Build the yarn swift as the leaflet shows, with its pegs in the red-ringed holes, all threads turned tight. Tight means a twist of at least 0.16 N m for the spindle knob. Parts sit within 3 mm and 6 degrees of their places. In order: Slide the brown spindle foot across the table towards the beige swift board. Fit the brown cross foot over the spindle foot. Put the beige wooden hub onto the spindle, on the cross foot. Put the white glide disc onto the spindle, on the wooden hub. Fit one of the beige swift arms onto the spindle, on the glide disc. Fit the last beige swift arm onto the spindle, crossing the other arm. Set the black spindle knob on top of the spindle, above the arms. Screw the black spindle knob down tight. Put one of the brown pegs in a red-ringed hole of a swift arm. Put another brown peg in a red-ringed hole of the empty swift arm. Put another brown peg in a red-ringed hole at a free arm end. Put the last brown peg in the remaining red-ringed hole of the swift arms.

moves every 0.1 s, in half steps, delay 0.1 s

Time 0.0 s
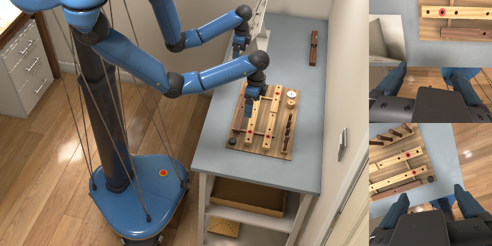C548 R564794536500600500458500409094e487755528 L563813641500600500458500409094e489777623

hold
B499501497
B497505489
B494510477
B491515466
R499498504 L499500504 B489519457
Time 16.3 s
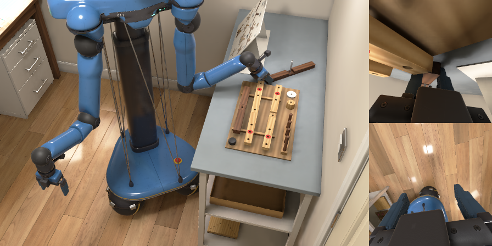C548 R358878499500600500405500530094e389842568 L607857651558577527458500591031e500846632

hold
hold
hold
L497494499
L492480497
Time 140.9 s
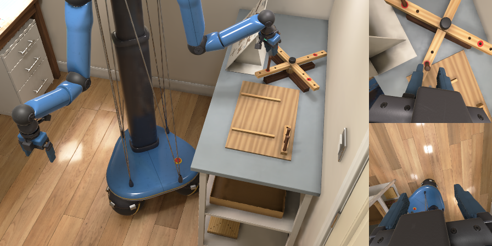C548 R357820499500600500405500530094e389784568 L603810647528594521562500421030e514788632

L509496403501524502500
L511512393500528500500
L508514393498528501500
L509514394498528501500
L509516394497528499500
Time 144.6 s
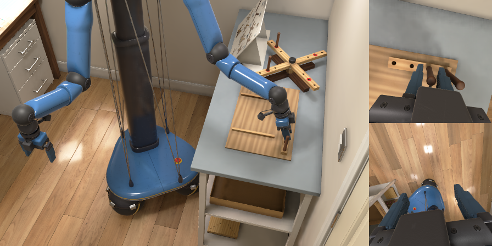C548 R357820499500600500405500530094e389784568 L609844542533594491473500404026e533777602

hold
hold
hold
L500482500
L502464504
L510460520
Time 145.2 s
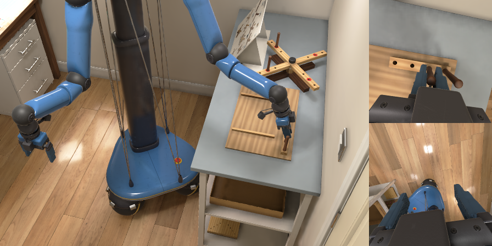C548 R358820498500600500405500530094e389784568 L609841542533594491473500404018e533778602

L517464543500498500500
L529470570500496500500
L538476588500494500500
L543480597500494500500
L543478597502494499500
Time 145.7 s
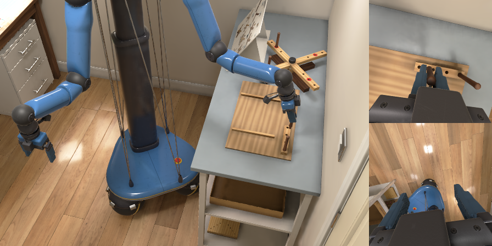C548 R357820499500600500405500530094e389784568 L617833559533594491476499403018e532780609

L540478596502494499500
L540480596502494499500
L540480596500494500500
L542478595500494500500
L543478597500494500500
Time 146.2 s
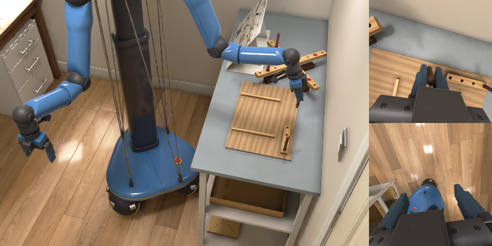C548 R357820498500600500405500530094e389784568 L629827586534594493481499402018e535781618

L542478595500492500500
L540478596502492499500
L540480596503494501500
L541478598500494500500
L540478596500494500500
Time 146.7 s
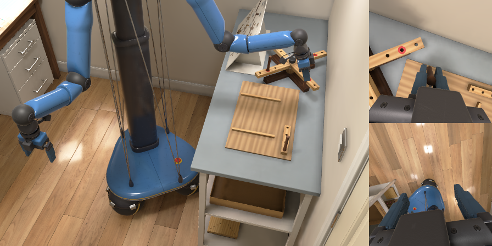C548 R357820499500600500405500530094e389784568 L641821613534594495488500401018e542779626

L542478595502494499500
L542478595502494499500
L540480596500494500500
L540478596500494500500
L540478596502494499500
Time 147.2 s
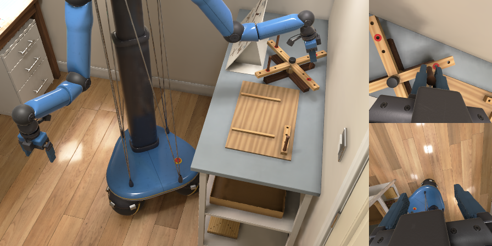C548 R358820499500600500405500530094e389784568 L652815640534594497493499400018e553773635

L540478596502494499500
L540478596500494500500
L540478596500494500500
L539478593500494500500
L536480583
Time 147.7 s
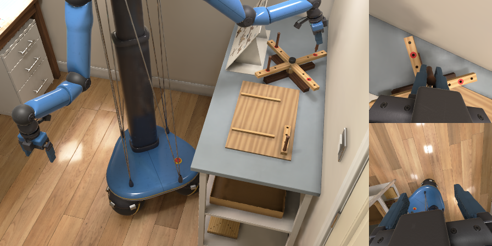C548 R358820499500600500405500530094e389784568 L664809666534594499499500400018e565761647

L527484562502496499500
L517490541
L507494519
L502496504
hold
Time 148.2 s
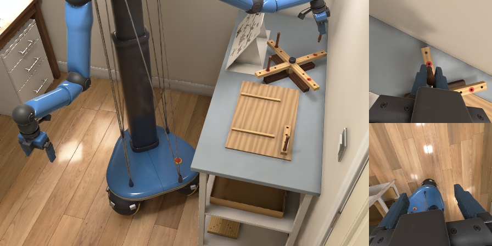C548 R358820499500600500405500530094e389784568 L670807679534594500501500400018e573749655

hold
R500500500 L500502500
R500510500e500510500 L500510500e500510500
R500526500e500528500 L500524500e500528500
R500540500e500540500 L500540500e500540500
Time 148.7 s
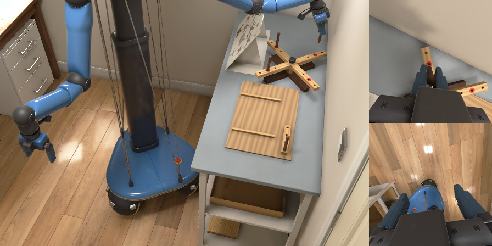C548 R357821498500600500405500530094e389784568 L670808679534594501501500400018e573750655

R500546500e500542500 L500546500e500542500
R500544500e501540502 L500544500e500540500
R500536500e500538500 L500536500e500540500
R500520500e499530498 L500520500e500530500
hold
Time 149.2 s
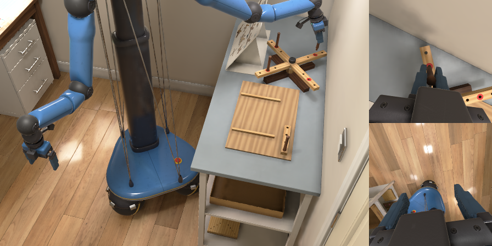C548 R358833498500600500405500530094e389796568 L670820679534594501501500400018e573761655

hold
hold
hold
hold
L499512498
L498522496
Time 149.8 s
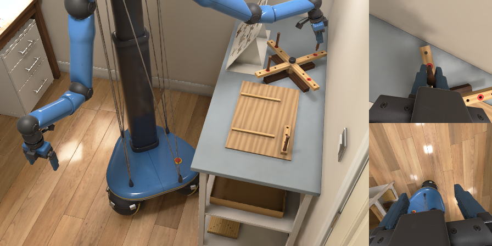C548 R358833498500600500405500530094e389797568 L670820679534594501501500400018e573763655

L498526496
L499526498
L500522500
L500518500
L498510501
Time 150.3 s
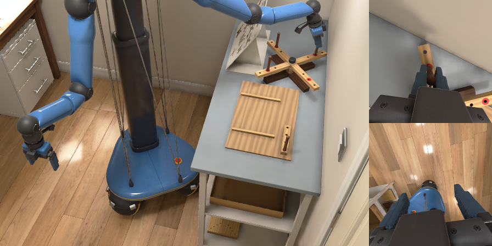C548 R358833498500600500405500530094e389797568 L669827678534594501501500400018e574763654

hold
hold
L500500500
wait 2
L500506500
L500514500
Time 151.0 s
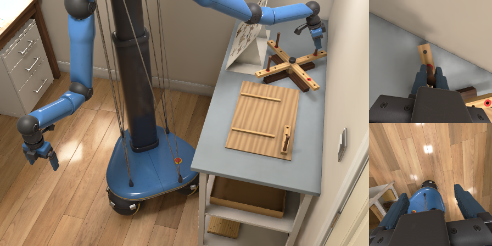C548 R358833498500600500405500530094e389797568 L669828678534594501501500400018e574762654

L500512500
L500506500500500500512
hold
hold
hold
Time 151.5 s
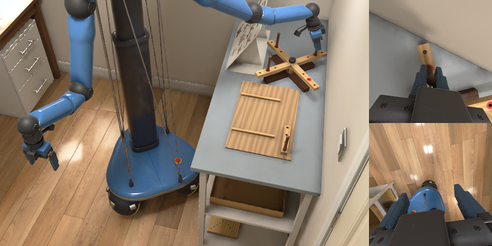C548 R358833498500600500405500530094e389797568 L669830678534594501501500400018e574762655

hold
hold
L500496500
L500480500
L500460500
L500432500
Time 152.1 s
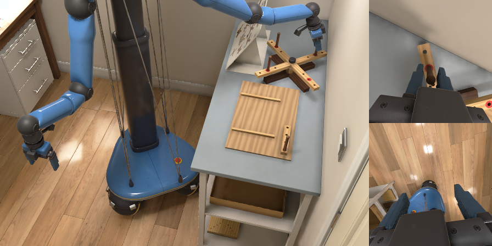C548 R358833498500600500405500530094e389797568 L669829678534594501501500400030e574762654

L498412496
L492412480
L483428457498498501500
L471462430
L461494407
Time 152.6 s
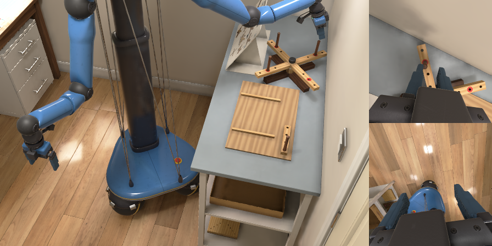C548 R358833499500600500405500530094e389797568 L667808674534594500502500400030e572766652

L457510398
L459512398500498500500
L460512399
L458510400
L458510400
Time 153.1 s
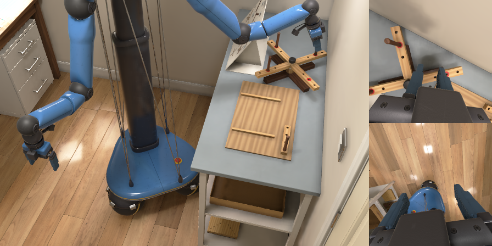C548 R358833498500600500405500530094e389797568 L656808647535594501503500400030e561780638

L458510400
L458510400500498500500
L460510399
L460510399
L458510400
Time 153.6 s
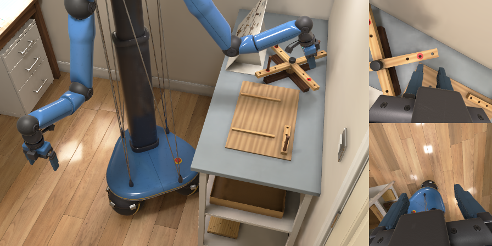C548 R358833498500600500405500530094e389797568 L644811619535594502504500400030e551788626

L459510402498498501500
L459510402
L459508402
L458510400
L458510400
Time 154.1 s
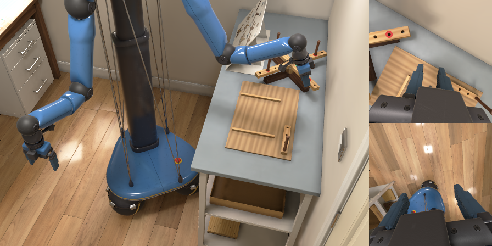C548 R358833498500600500405500530094e389797568 L632814591535594502505500400030e543790616

L458508400501498502500
L461508401
L461508401
L459508402
L458508400497498499500
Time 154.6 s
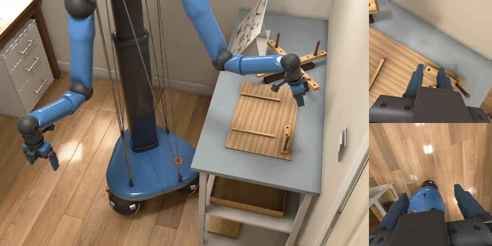C548 R358833498500600500405500530094e389797568 L620817563534594503506501400030e540789605

L458510400
L460512404
L464528417
L472546431
L484548461
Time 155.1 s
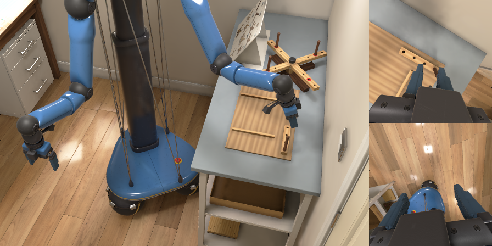C548 R358833498500600500405500530094e389797568 L609821537534594503507500400030e537785593

L495538487
L500522500
hold
hold
hold
